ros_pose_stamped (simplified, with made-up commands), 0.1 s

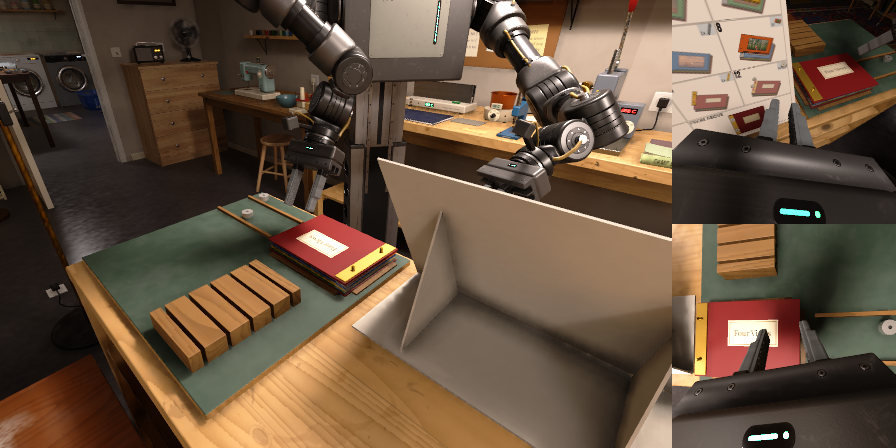R 500 -339 102, 42 -38 -82, -69 -73 -1, 43. L 665 -67 135, 20 -86 -48, -98 -14 -15, 15. Base. Camera 1155 -391 413, -86 17 -48, 19 98 0
right_pose: {position: {x: 0.5005, y: -0.3391, z: 0.1018}, orientation: {x: 0.887, y: -0.355, z: 0.277, w: 0.106}}
right_gripper: {position: 0.0430}
left_pose: {position: {x: 0.6647, y: -0.0673, z: 0.1352}, orientation: {x: 0.625, y: -0.591, z: 0.424, w: 0.283}}
left_gripper: {position: 0.0148}
base: {forward: 0.0000, left: 0.0000, turn_left: 0.000}

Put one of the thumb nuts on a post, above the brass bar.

right_pose: {position: {x: 0.4574, y: -0.3774, z: 0.0976}, orientation: {x: 0.897, y: -0.327, z: 0.281, w: 0.101}}
left_pose: {position: {x: 0.6650, y: -0.0676, z: 0.1352}, orientation: {x: 0.625, y: -0.591, z: 0.424, w: 0.283}}
